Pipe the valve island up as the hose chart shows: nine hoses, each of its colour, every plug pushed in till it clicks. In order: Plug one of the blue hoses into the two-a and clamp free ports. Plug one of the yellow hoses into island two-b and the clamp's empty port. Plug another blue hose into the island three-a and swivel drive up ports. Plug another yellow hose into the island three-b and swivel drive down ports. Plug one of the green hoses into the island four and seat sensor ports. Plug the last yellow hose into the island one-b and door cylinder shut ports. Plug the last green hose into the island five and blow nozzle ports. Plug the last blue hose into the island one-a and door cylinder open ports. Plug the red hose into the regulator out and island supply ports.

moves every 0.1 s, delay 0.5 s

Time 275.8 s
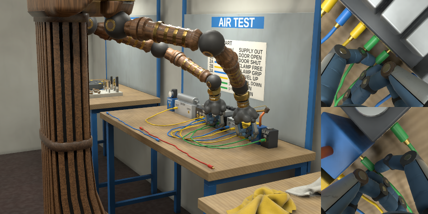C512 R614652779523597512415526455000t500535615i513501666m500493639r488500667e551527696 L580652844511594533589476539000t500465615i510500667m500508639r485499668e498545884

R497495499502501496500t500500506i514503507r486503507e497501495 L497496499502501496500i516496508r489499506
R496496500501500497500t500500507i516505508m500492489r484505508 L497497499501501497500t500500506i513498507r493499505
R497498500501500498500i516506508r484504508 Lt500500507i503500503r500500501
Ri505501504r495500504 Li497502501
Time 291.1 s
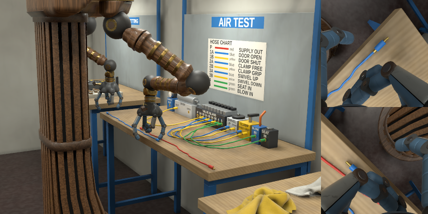C512 R487654793498598479452517586000t500535614i564500679m500492638r436500679e542572720 L416646950493598516454483587000t500465614i564500679m500508638r436500679e334519944

R509500518503500494500
R505501510502500496500
hold
hold
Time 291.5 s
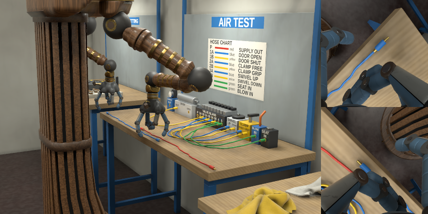C512 R491649792500598481453517586000t500535615i564500679m500492638r434500679e543568716 L416646950493598516454482587000t500465615i564500679m500508638r436500679e334519944

hold
R499502498t500499503m500499498 L500504499t500501503m500501498
R498505498501501499500 L500509500500501501500m500501498
R498506498m500499498 L500510500m500501498
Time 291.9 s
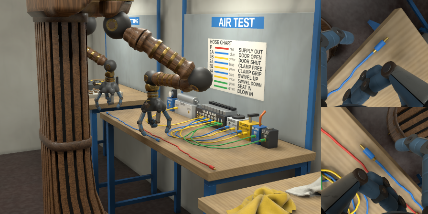C512 R494648799507598484454518587000t500535614i564500679m500492637r435500679e544569722 L416646950493598516454483587000t500465614i564500679m500508637r436500679e334519944

R498505497501501500500t500500501m500499498 L501508500499501500500t500501501m500501498
R499503498 L500505499t500500501
Rt500500501
Lt500500501
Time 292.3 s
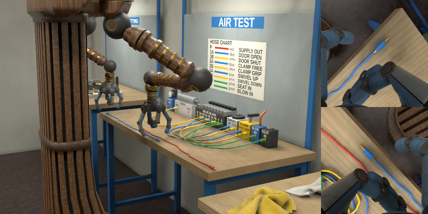C512 R494649799508598484454518587000t500535614i564500679m500492639r435500679e544569723 L416648950493598516455482587000t500465614i564500679m500507639r436500679e334520944

Rt500499503m500499498 Lt500501503m500501498
Li499500500m500501500r501500500
Lm500501498
Rt500500501 Lt500500501m500501498
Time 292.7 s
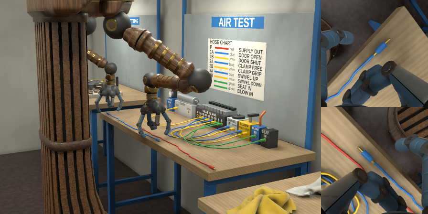C512 R494651799508599485455517588000t500535614i564500679m500493639r435500679e543570722 L416651950492599515456483588000t500465614i564500679m500507639r436500679e336522945

Li498500500r502500500
Rt500500501 Lt500500501i498500500
Li498500500r502500500
Rt500500503 Lt500500503i498500500r502500500
Rm500499498 Li498500500r502500500
Li498500500r502500500
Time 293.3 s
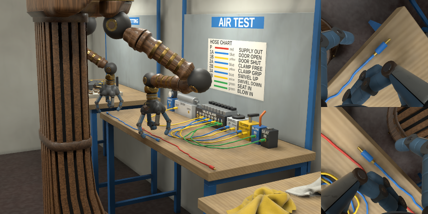C512 R494651799508599485455517588000t500535614i564500679m500493639r435500679e543570722 L416651950492599515456483588000t500465614i564500679m500507639r436500679e336522945

Rt500499502 Lt500501502i498500500r502500500
Li498500500r502500500
Rt500500501 Lt500500501
Rt500500501 Lt500500501i498500500r502500500
Rt500500503i498500500m500499500r502500500 Lt500500503i498500500r502500500
Ri499500501m500499499r501500501 Li498500500r502500500
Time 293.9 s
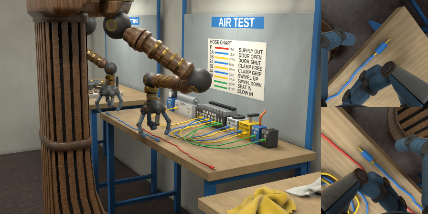C512 R494651799508599485455517588000t500535614i564500679m500494639r435500679e543570722 L416651950492599515456483588000t500465614i561500679m500506640r439500679e336522945

Li498500500r502500500
Rt500499502i498500500r502500500 Lt500501502i498500500r502500500
Li498500500r502500500
Rt500500501i498500500r502500500 Li498500500r502500500
Ri498500500r502500500 Lt500501503i498500500m500501499r502500500
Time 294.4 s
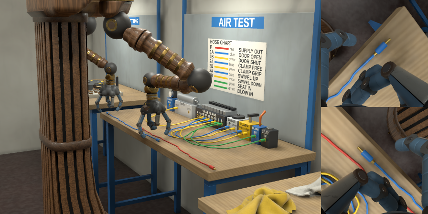C512 R494651799508599485455517588000t500535614i564500679m500494640r436500679e543570722 L416651950492599515456483588000t500465614i558500679m500506640r442500679e336522945

Rt500500503i498500500r502500500 Li498500500r502500500
Ri498500500r502500500 Li498500500r502500500
Ri498500500r502500500 Li498500500r502500500
Rt500499502i498500500r502500500 Lt500501501i498500500r502500500
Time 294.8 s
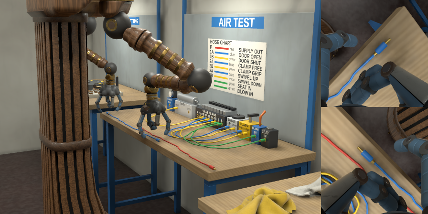C512 R494651799508599485455517588000t500535614i562500679m500494640r437500679e543570722 L416651950492599515456483588000t500465614i556500679m500506640r444500679e336522945

Ri498500500r502500500 Li498500500m500501499r502500500
Rt500500501i498500499r502500499 Li498500500r502500500
Rt500500506i488500498m500494492r512500498 Lt500500505i488500497m500506491r512500497
R499501498t500500507 L499503500
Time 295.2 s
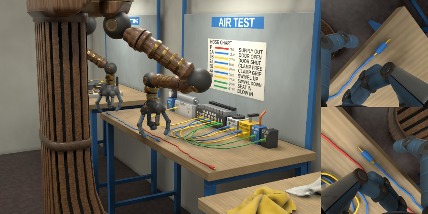C512 R494651799508599485455517588000t500535615i560500679m500494641r439500679e543570722 L416651950492599515456483588000t500466615i554500679m500506642r446500679e336522945

R499503498i488500497r512500497 L499508500t500500506i489500497r511500497
R500505498i489500497m500494492r511500497 L499509500t500500506i489500496m500506491r511500496
R501506498i489500496m500494491r511500496 L499508500t500500507i489500496r511500496
R501507497t500498504i489500496m500494491r511500496 L499508501i489500495r511500495
